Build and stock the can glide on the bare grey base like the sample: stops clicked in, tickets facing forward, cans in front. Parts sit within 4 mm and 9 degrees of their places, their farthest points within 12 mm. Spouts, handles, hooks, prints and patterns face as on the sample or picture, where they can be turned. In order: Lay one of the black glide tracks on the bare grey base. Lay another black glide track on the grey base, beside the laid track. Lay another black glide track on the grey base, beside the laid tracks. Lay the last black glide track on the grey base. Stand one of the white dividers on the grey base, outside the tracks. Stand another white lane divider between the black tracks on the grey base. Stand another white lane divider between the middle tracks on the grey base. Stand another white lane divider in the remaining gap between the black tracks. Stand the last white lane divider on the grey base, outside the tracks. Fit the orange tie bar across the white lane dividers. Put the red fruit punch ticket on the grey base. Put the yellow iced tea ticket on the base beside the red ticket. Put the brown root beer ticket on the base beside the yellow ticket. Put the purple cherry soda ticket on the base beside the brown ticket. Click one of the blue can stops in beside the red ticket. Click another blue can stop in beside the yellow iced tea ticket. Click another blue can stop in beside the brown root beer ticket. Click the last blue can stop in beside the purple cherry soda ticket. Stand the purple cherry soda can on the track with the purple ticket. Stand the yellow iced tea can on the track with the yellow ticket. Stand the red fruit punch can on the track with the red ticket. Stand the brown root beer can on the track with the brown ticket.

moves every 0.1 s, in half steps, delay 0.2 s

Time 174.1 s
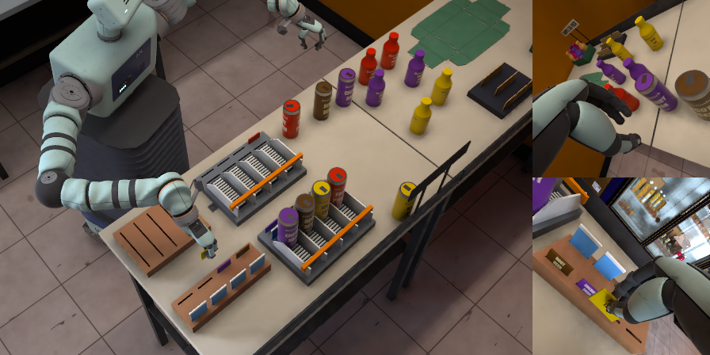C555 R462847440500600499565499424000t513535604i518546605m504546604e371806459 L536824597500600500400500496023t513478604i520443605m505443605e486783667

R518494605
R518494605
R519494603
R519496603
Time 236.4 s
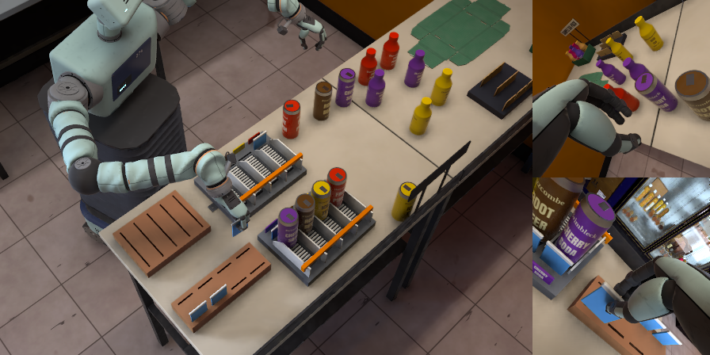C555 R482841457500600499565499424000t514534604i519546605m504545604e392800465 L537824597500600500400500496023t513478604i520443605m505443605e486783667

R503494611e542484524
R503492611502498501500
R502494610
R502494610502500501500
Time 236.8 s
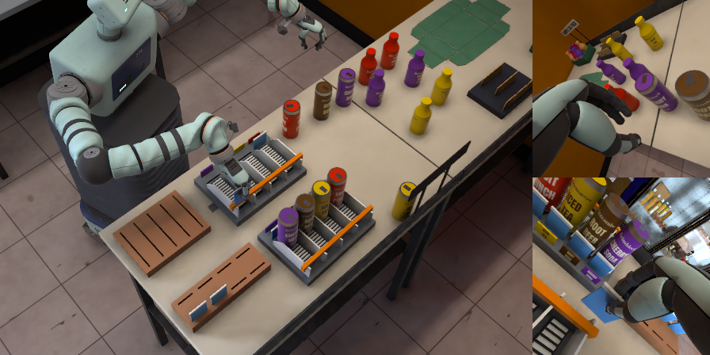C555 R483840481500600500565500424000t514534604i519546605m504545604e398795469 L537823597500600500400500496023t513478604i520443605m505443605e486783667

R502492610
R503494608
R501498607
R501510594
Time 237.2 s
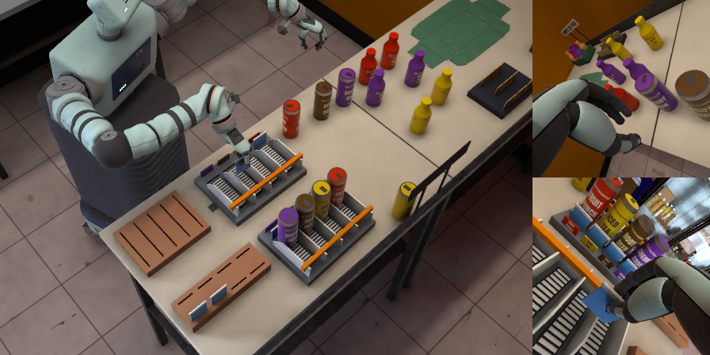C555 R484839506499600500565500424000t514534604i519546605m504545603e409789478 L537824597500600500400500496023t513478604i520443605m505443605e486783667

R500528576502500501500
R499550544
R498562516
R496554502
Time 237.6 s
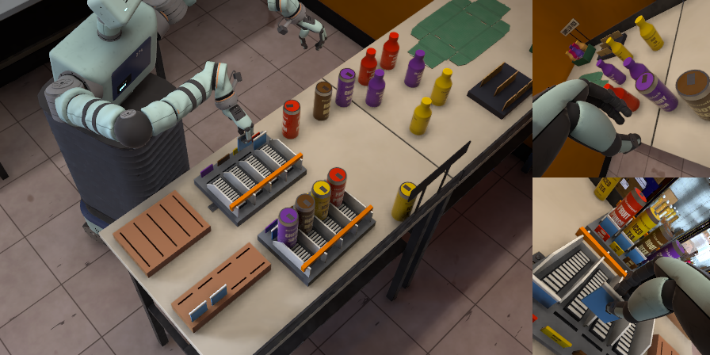C555 R485842526499600500565501424000t514534604i519546605m504545603e420786489 L537824597500600500400500496023t513478604i520443605m505443605e486783667

R497536498
R496518499
hold
hold
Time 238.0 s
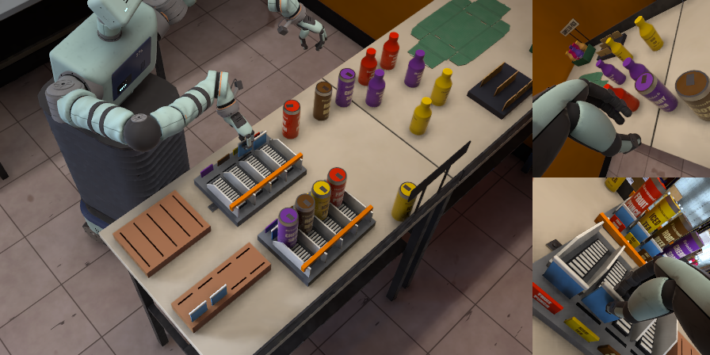C555 R485854529498600500565501424000t514534604i519546605m504545603e423793490 L537824597500600500400500496023t513478604i520443605m505443605e486783667

hold
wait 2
R497496498
R498496496
hold
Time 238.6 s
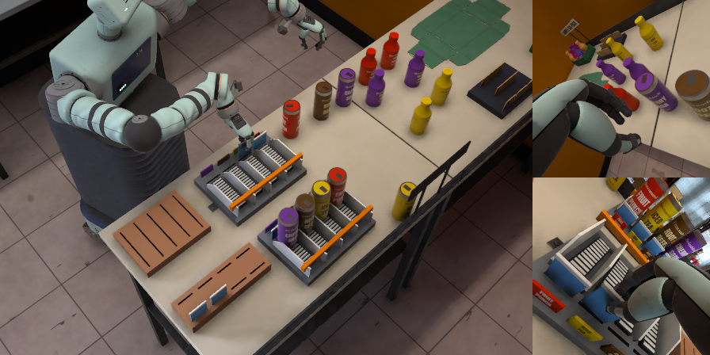C555 R485855529499600500565501424000t514534604i519546605m504545603e423793490 L537824597500600500400500496023t513478604i520443605m505443605e486783667

hold
hold
R496500499501496498500
R494504498502490497500
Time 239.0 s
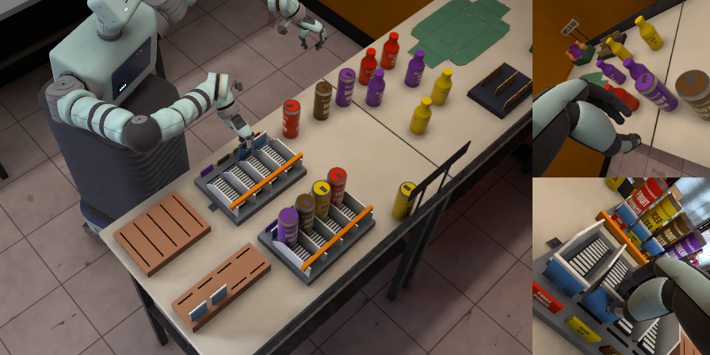C555 R485855528499600500565501424000t514534604i519546605m504545603e423793490 L537824597500600500400500496023t513478604i520443605m505443605e486783667

R492506497502490497500
R494506498
R497506500
R497506500
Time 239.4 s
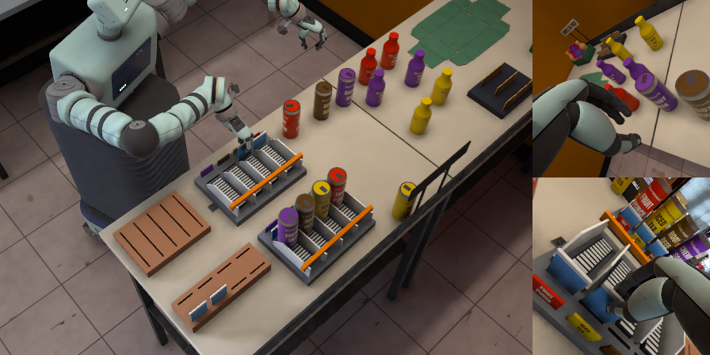C555 R484857528500600502569501428000t514534604i519546605m504545603e421795487 L537824597500600500400500496023t513478604i520443605m505443605e486783667

R498506499
R498506499
R496506499
R496504499
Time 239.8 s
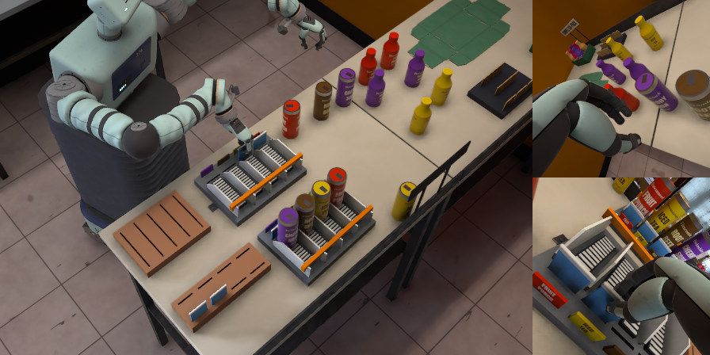C555 R485859528500600502570501428000t514534604i519546605m504545603e422796487 L537824597500600500400500496023t513478604i520443605m505443605e486783667

R497504500
R497506500
R498504499
R498502499
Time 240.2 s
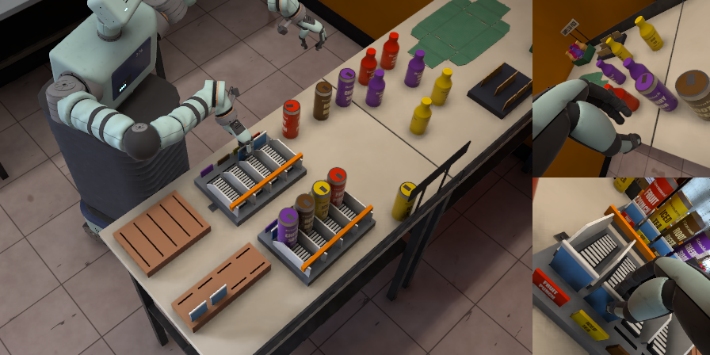C555 R484860528500600502570501428000t514534604i519546605m504545603e422797487 L537824597500600500400500496023t513478604i520443605m505443605e486783667

hold
hold
Rt499496499i500504500m500504499
Rt500498499i499504500m501504500
Rt501498499m501504500
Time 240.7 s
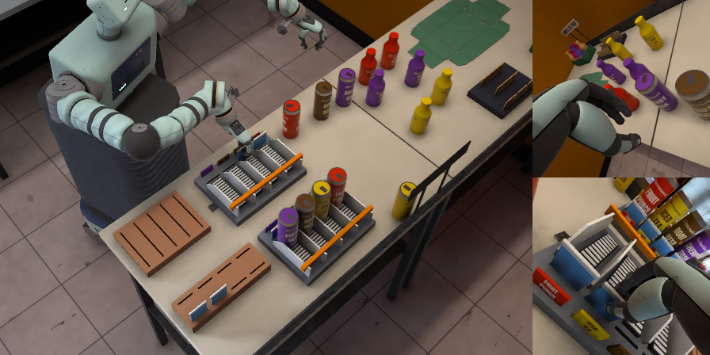C555 R484861528500600502570501428000t514534604i519546605m504545603e422798487 L536824597500600500400500496023t513478604i520443605m505443605e486783667

Rt501495499i499504500m500504499
R496498499t501493500i501504500m500504500
Rt500490501m499505501
Rt498495501i501503500m499503502
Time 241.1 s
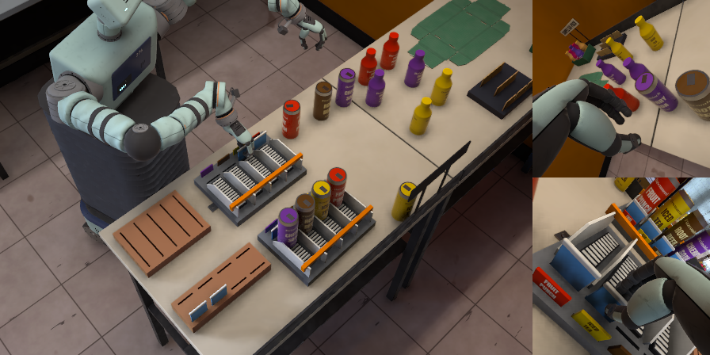C555 R485861528500600502569501428008t514530603i518551605m504550602e422798487 L537824597500600500400500496023t513478604i520443605m505443605e486783667

Rt497499501
Ri499501500m500501501
Ri499501501m500500501
Rm500500501
hold
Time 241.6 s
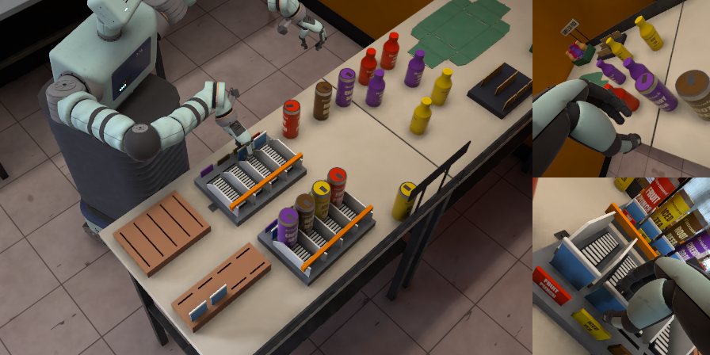C555 R484861528500600502569501428018t512524604i518554605m504554604e422798487 L537824597500600500400500496023t513478604i520443605m505443605e486783667

R497494500t501499500i502500500m502501500
R497482500m502501500
R497466498
R495444491
R494430478
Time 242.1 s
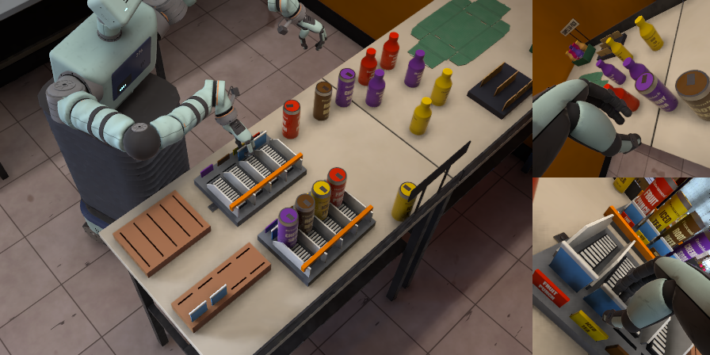C555 R485860528500600502569501428019t512524605i519555605m505555605e422797487 L537824597500600500400500496023t513478604i520443605m505443605e486783667

R491440450500502500500e466484469
R485458421
R484476402
R485486398
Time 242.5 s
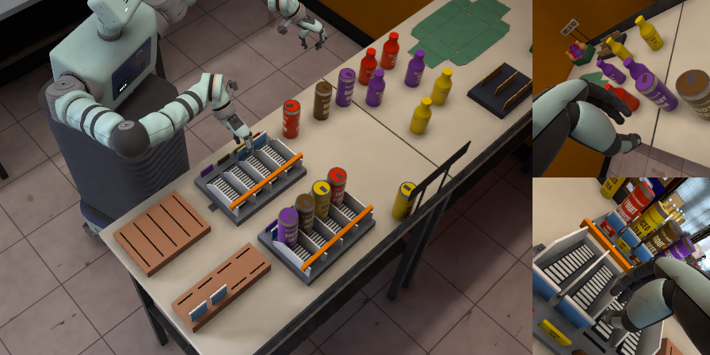C555 R484847522500600502569501428019t512523605i520555605m505555605e416791484 L537824597500600500400500496023t513478604i520443605m505443605e486783667

R482492398500502500500
R482492398
R484494399497502500500
R483496401
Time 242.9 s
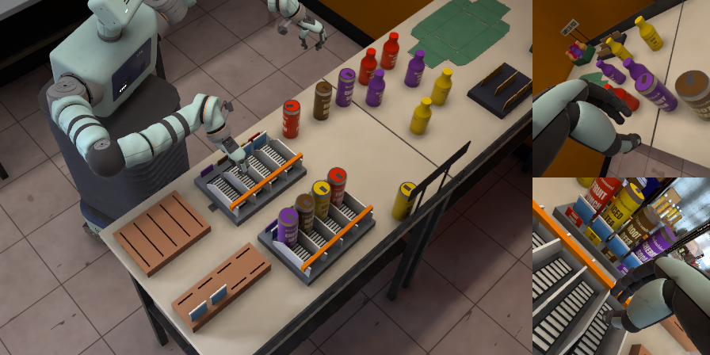C555 R480844497500600503568502427019t512523605i520555605m505555605e403793472 L537824597500600500400500496023t513478604i520443605m505443605e486783667

R484494399
R484494399
R484494399498502499500
R484494399
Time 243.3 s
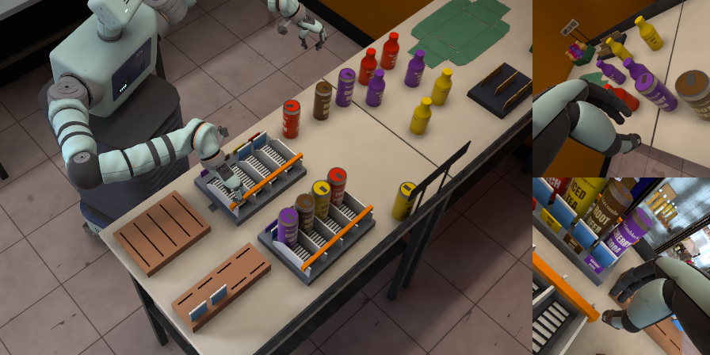C555 R477843475500600502568501427019t512523605i520555605m505555605e391797465 L537824597500600500400500496023t513478604i520443605m505443605e486783667

R483494401
R484494399498502499500
R484494399
R483494401
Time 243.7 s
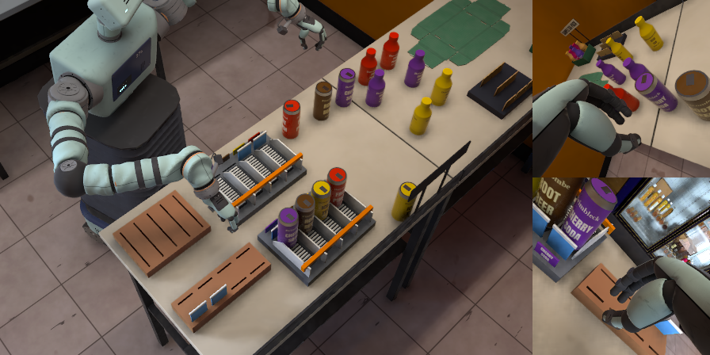C555 R474843452500600501567501426019t512523605i520555605m505555605e383799462 L536824597500600500400500496023t513478604i520443605m505443605e486783667

R484496402497502500500
R484498402
R486508406
R487518415498502499500
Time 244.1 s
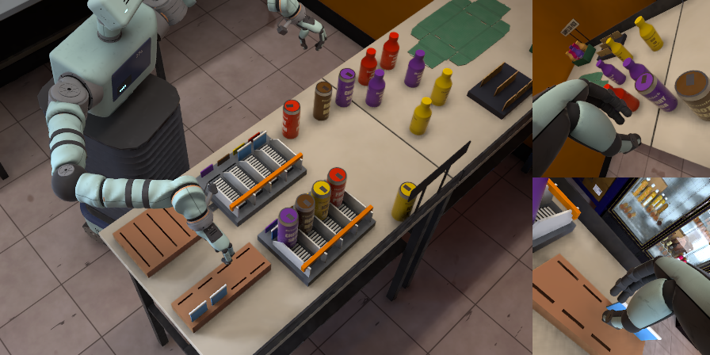C555 R471842429500600501566501425019t512523605i520555605m505555605e381802461 L536823597500600500400500496023t513478604i520443605m505443605e486783667

R489532441
R494540468
R497542488
R498538499e509514502
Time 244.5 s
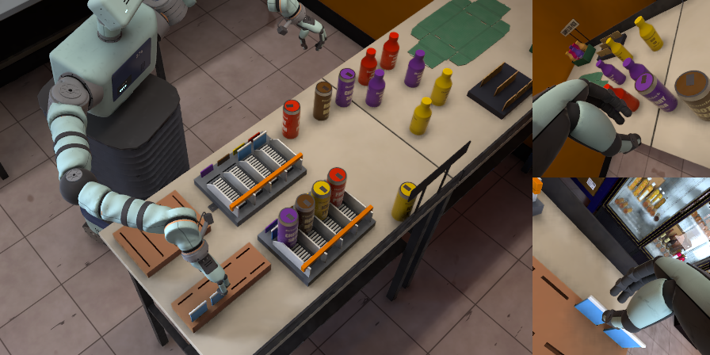C555 R469848413500600501566500425019t512523605i520555605m505555605e385807461 L536824597500600500400500496023t513478604i520443605m505443605e486783667

R498534503
R499526504
R499514504
hold
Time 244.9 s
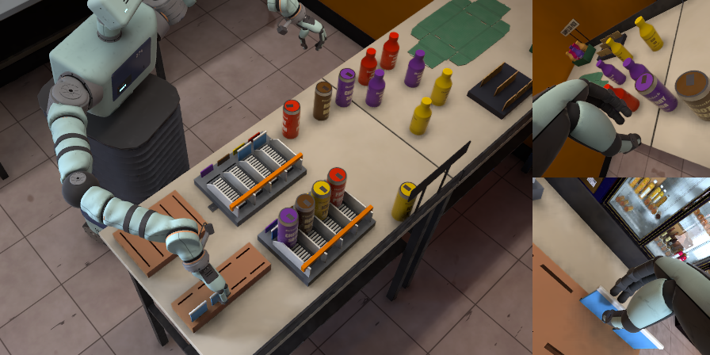C555 R468857412500600500566500425019t512523605i520555605m505555605e385810461 L536823597500600500400500496023t513478604i520443605m505443605e486783667

hold
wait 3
R498496506
hold
hold
